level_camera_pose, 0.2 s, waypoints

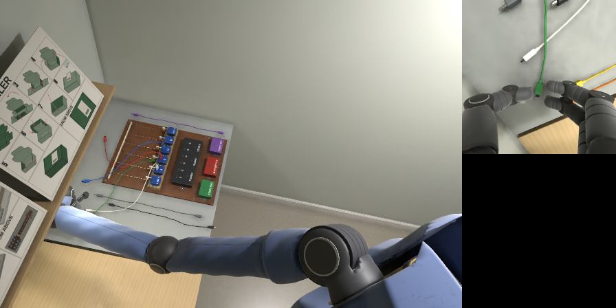R -466 1536 613, 0 100 -1, 75 -1 -66, 20, tips 0 -22 159, 15 20 161, -15 20 161. Base. Camera 1557, 10 83 55, 99 -12 0
R384884403500600499575499434020t500500500i500500500m500500500 B500500500

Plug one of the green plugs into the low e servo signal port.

R385885405500600500576500435019i500500499m500500499
